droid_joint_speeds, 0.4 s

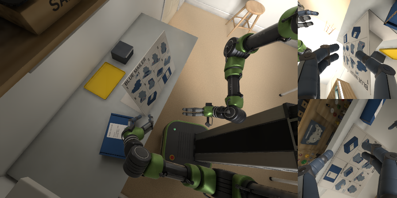R joints -90 -37 122 -27 -104 69, 254 -111 896, 90 0 -44, 39 49 78, 60, tips 0 -39 146, 12 38 146, -12 38 147. L joints -5 4 103 40 -78 -147, 485 4 985, -29 -80 -53, 92 -7 -39, 35, tips 0 26 145, 12 -25 147, -12 -25 147. Torso joints 696. Base. Camera 492 170 1617, -2 -39 -92, -98 -17 9

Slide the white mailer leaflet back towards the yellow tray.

[0.02, 0.00, 0.00, 0.00, 0.01, -0.01, 0.52, 0.000, 0.000, 0.000, 0.000, 0.000, 0.000, 0.000, 0.000, 0.000, 0.09, -0.20, 0.22, -0.03, 0.01, 0.03, 0.72, 0.000, 0.000, 0.000, 0.000, 0.000, 0.000, 0.000, 0.000, 0.000, 0.000, 0.000, 0.000, 0.000]
